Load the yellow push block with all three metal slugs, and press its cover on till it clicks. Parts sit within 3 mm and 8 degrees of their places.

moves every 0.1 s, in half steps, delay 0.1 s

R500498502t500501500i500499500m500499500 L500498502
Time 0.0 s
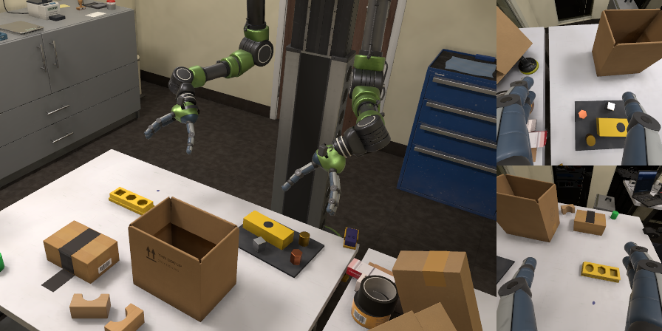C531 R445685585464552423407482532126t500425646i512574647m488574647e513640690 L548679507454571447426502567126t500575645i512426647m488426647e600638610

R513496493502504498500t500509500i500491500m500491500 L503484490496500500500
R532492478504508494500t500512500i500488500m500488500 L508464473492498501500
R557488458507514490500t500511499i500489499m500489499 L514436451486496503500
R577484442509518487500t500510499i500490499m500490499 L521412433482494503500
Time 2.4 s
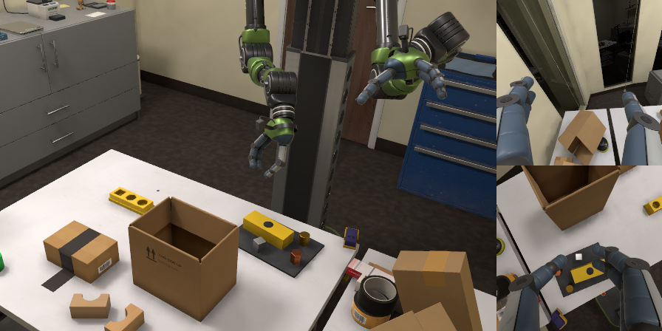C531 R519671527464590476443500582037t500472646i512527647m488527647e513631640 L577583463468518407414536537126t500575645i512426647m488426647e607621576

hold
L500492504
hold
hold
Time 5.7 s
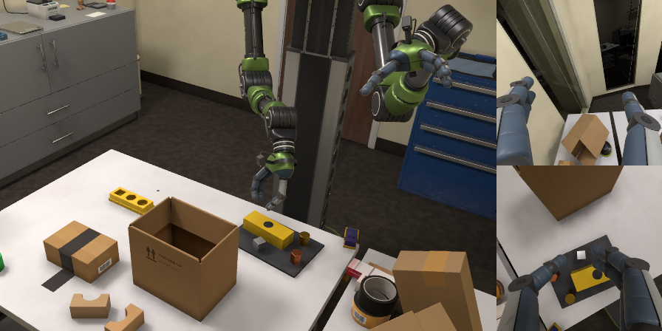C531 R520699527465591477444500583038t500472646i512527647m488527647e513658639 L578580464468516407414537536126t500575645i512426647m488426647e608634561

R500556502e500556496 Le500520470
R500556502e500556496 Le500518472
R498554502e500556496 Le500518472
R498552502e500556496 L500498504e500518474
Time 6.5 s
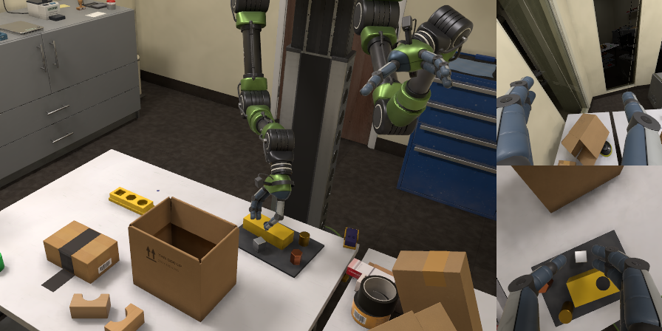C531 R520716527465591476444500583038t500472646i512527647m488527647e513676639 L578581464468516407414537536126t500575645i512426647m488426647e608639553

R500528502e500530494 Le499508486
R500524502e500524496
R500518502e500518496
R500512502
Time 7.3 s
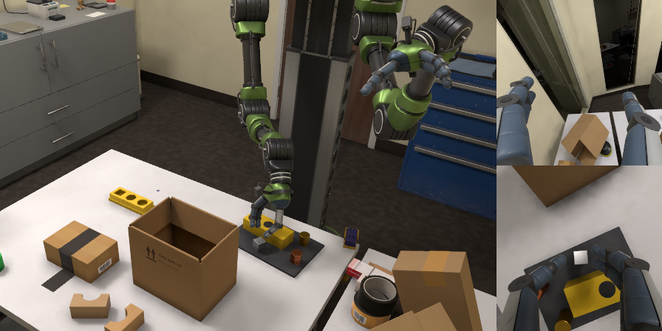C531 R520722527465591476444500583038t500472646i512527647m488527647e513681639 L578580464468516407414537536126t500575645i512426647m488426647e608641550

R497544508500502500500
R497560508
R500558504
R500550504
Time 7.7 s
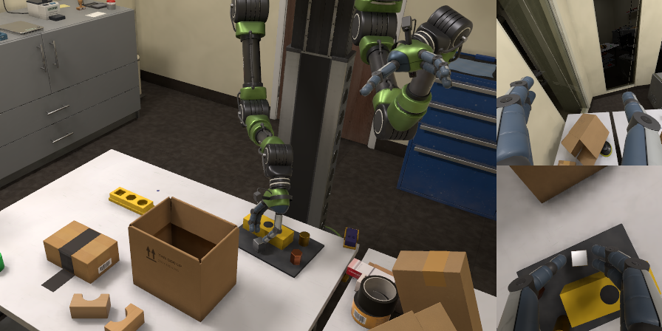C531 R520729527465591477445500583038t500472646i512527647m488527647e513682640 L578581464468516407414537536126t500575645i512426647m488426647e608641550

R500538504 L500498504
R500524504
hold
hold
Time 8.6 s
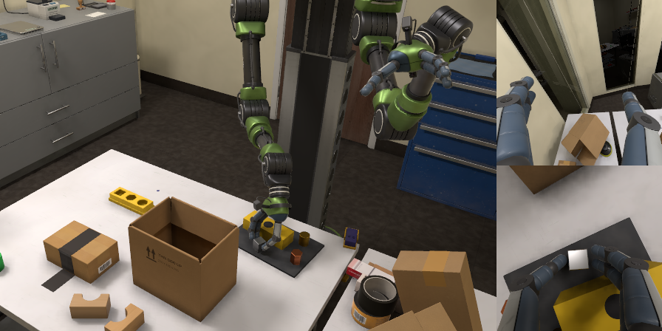C531 R520735527465591477445500583031t500475646i512523647m488523647e513682640 L578581464468516407414537536126t500575645i512426647m488426647e608641550

Rt500506500i500494500m500494500
Rt500501500i500494500m500494500
Rt500502499i500498499m500498499
Rt500509497i500494498m500494498
Rt500517494i500489496m500489496
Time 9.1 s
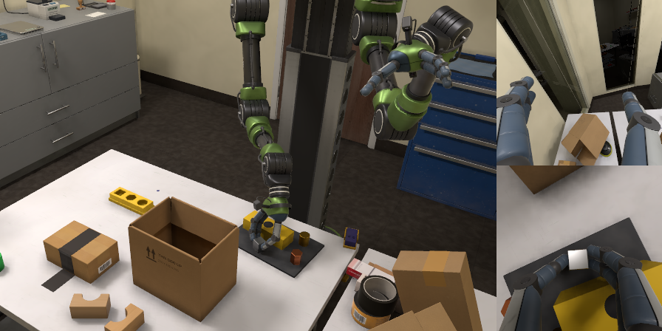C531 R520734528465591477445500583025t500477646i512519647m488519647e513682640 L578581464468516407414537536126t500575645i512426647m488426647e608641550

R500494502t500522491i500485494m500485494
R500468502t500520492
R496440504i500484494m500484494
R475412514500496500500
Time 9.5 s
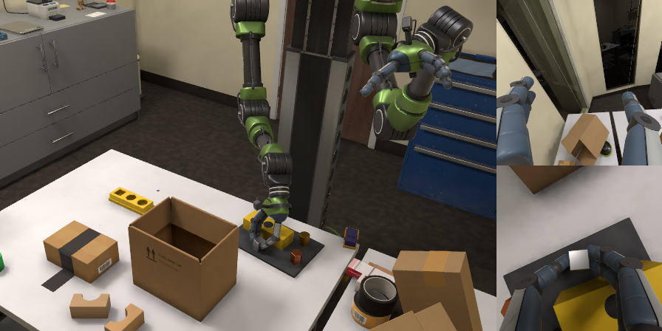C531 R520733527465591477445500583022t500480645i512519647m488519647e513682640 L578581463468516407414537536126t500575645i512426647m488426647e608641550

R450402528500492500500
R416420544500488500500
R391444556500486500500
R375470564500486500500
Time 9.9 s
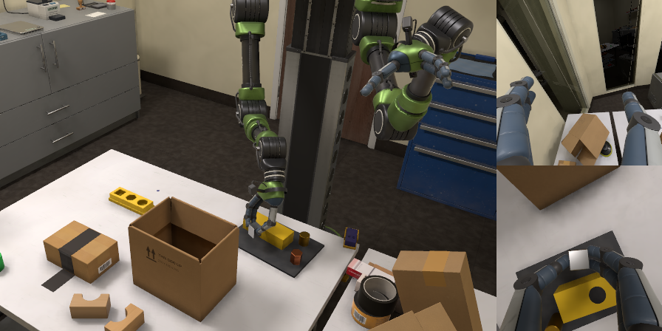C531 R513720531466591475441500581022t500480645i512519647m488519647e509685645 L578581464468516407414537536126t500575645i512426647m488426647e608641550

R368484568500486500500
R366492568500488500500
R366496568500488500500
R366498568500488500500
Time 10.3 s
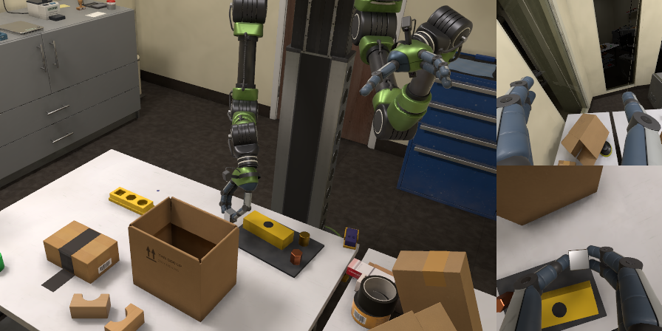C531 R492717541468591473436500576022t500480645i512519647m488519647e502688655 L578581464468516407414537536126t500575645i512426647m488426647e609641550

R366498570500486500500
R366498570500486502500
R366498570500486502500
R366498570500486502500
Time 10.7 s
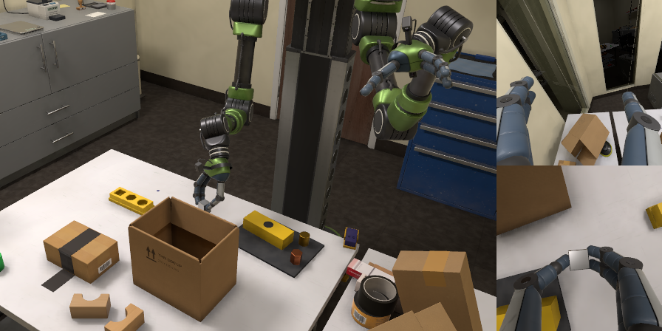C531 R472717551470591470430500571022t500480645i512519647m488519647e498690662 L578581464468516407414537536126t500575645i512426647m488426647e609641550

R366498570500486500500
R366498570502488500500
R366498570502488500500
R366498570500488500500
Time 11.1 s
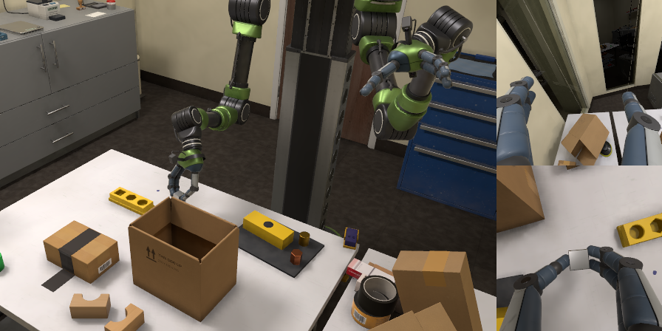C531 R451718562472591468425500566022t500480645i512519647m488519647e493690664 L578581464468516407414537536126t500575645i512426647m488426647e609641550

R366496570500486500500
R366496570500486500500
R366496570500486500500
R366500568500488500500
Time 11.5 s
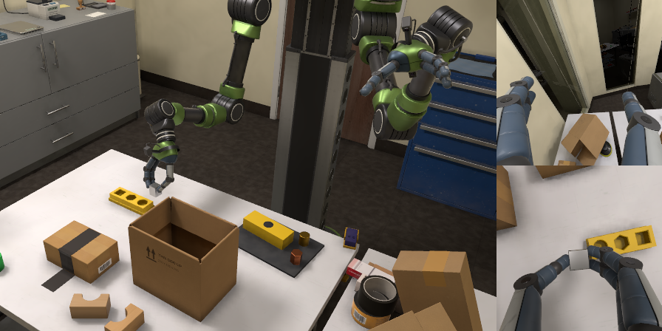C531 R430717572475591466420501560022t500480645i512519647m488519647e485688663 L578581464468516407414537536126t500575645i512426647m488426647e609641550

R368504568500488500500
R379514565502488502500
R393526558502488502500
R422540544502490502500
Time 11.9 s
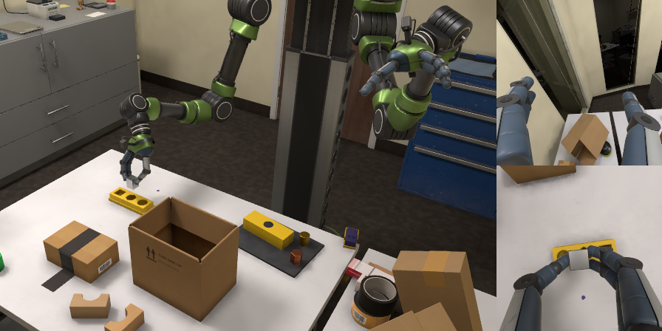C531 R410719582477591465416500555022t500480645i512519647m488519647e475685662 L577581464468516407414537536126t500575645i512426647m488426647e609641550

R450544528500492500500
R475534516
R489518507
hold
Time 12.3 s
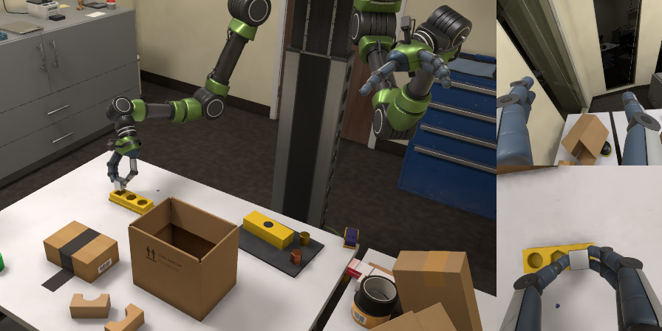C531 R402725586479591464414500551022t500480645i512519647m488519647e471684662 L577581464468516407414537536126t500575645i512426647m488426647e609641550

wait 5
R502498500
hold
hold
R502498502
R500502504500502500500
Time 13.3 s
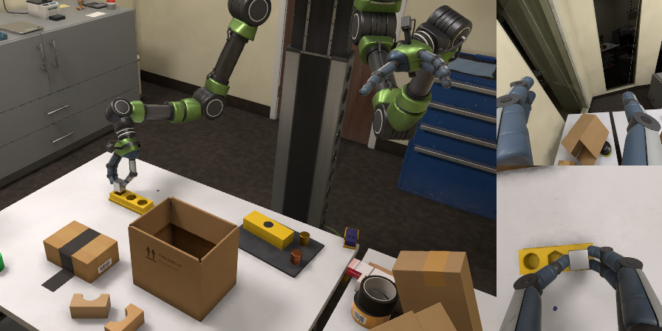C531 R402726586479591464414500551022t500480645i512519647m488519647e471684662 L577581464468516407414537536126t500575645i512426647m488426647e609641550

R500506504500504500500
R500510504
R500512502
R500512502
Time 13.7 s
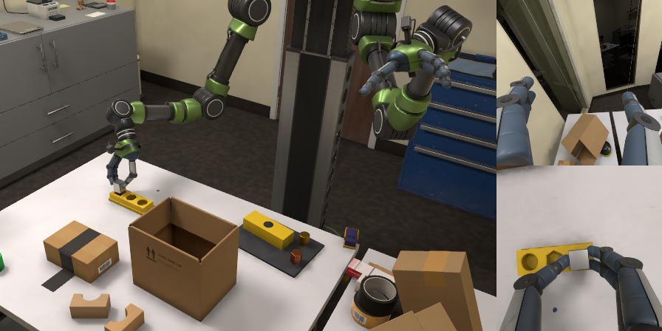C531 R402728586478591464415500552022t500480645i512519647m488519647e472684662 L577581464468516407414537536126t500575645i512426647m488426647e609641550

R500514502
R502514502t500518493i500483493m500483493
R502512502
R502512502
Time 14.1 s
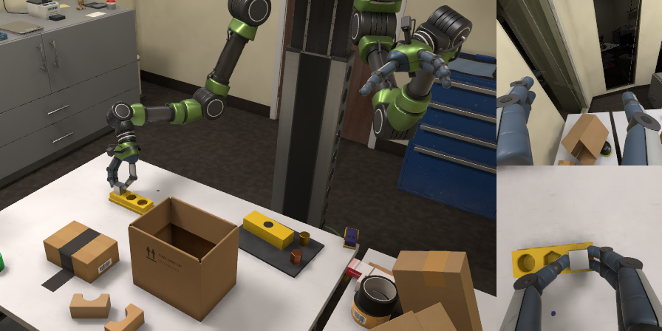C531 R402730586478591464415500553022t500480645i512519647m488519647e472684662 L577581464468516407414537536126t500575645i512426647m488426647e609641550

R502512502
R502514502
R502510502
hold
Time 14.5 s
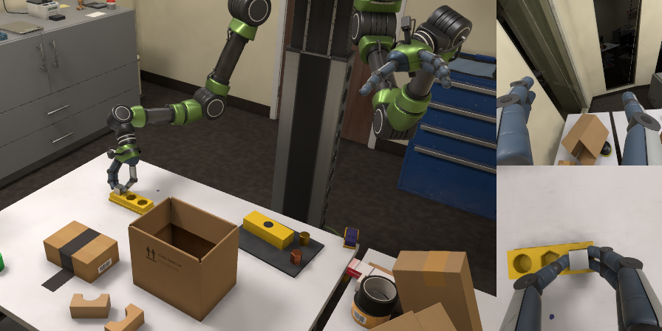C531 R402732586478591464415500552022t500480645i512519646m488519646e472684662 L577580464468516407414537536126t500575645i512426647m488426647e609641550

R502504502
hold
hold
R500498502500500500500
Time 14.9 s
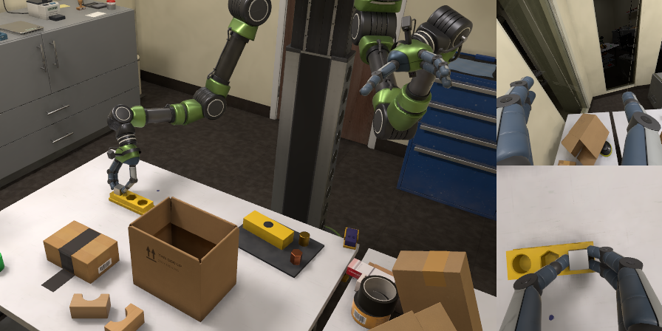C531 R402732586478591464415500552022t500479645i512519646m488519646e472684662 L578581464468516407414537536126t500575645i512426647m488426647e609641550

hold
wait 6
Rt500513496i500489496m500489497
Rt500504499i500497499m500497499
Rt500499500i500501500m500501500
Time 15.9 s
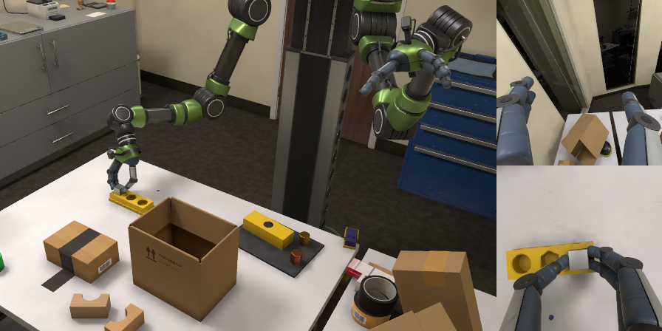C531 R402732586478591464415500552023t500479645i512519647m488519646e472684662 L578581464468516407414537536126t500575645i512426647m488426647e609641550

Rt500498500i500502500m500502500
Rt500497500i500503500m500503500
Rt500497500i500505500m500505500
Rt500494500i500507500m500508500
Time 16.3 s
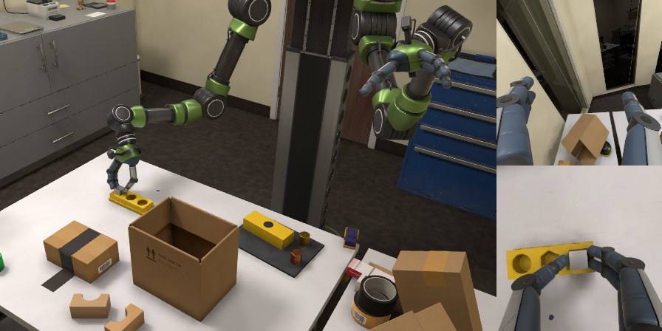C531 R402732586478591464415500552030t500475646i512522647m488522646e472684662 L577581464468516407414537536126t500575645i512426647m488426647e609641550

Ri500506500
Rt500497500
hold
R502494502
R504472500
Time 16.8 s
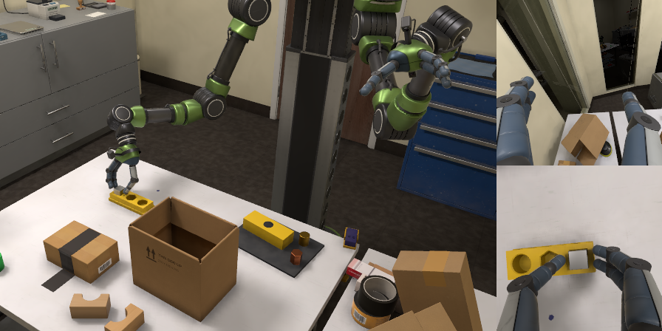C531 R402732586478591464415500552041t500471646i512528647m488528646e472684662 L577581464468516407414537536126t500575645i512426647m488426647e609641550

R516448497500502498500
R549440484500506498500
R588444473502508498500
R619464463502510498500
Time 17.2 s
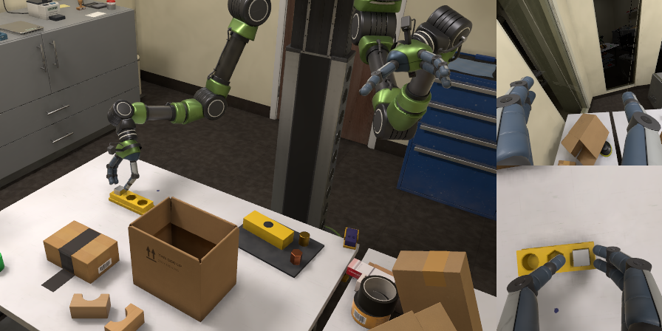C531 R405725585478591465416500554041t500471646i512528647m488529646e475685662 L577580464468516407414537536126t500575645i512426647m488426647e609641550

R634478458502510498500
R640490457500512498500
R640494457500512496500
R640498457500512496500
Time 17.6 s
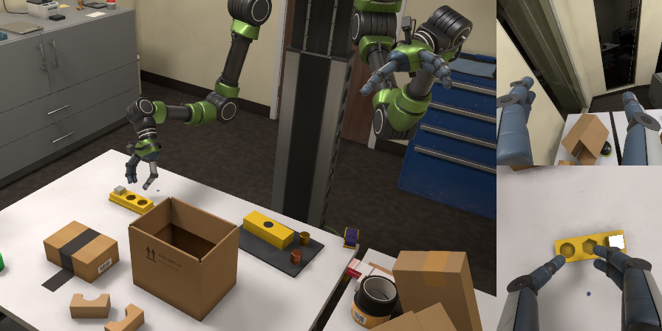C531 R425722578476592468419500559041t500471646i512528647m488529646e487689665 L578581464468516407414537536126t500575645i512426647m488426647e609641550

R640498457500512496500
R642498457502512498500
R642498457502512498500
R642498455500510498500
